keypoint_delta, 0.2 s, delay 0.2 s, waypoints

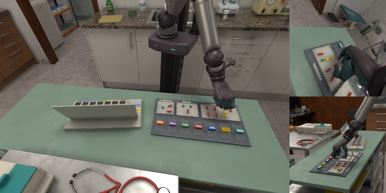R 345 549 490, 0 100 1, 41 1 -91, 12, tips 17 28 107, 17 66 108, 6 43 74, -10 41 66, -21 39 59. Base. Camera 1414, -3 69 72, 100 4 0

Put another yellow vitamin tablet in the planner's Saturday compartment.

R533512497502500494499499502t500500500i500500500m500500500r500500499l499500500 B500499500
